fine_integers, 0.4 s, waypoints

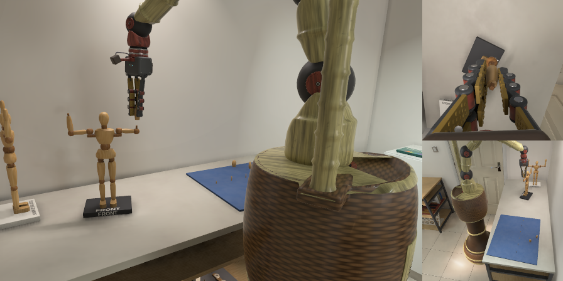R 645 5 1177, 4 3 -100, -97 23 -3, 16. Base. Camera -144 776 1341, 52 -82 -24, -84 -54 3
64547,507,117666,-19171,24282,-58,1572,0,0,0

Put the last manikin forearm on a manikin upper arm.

64728,570,116217,-19110,24200,-29,0,-6,-23,-1
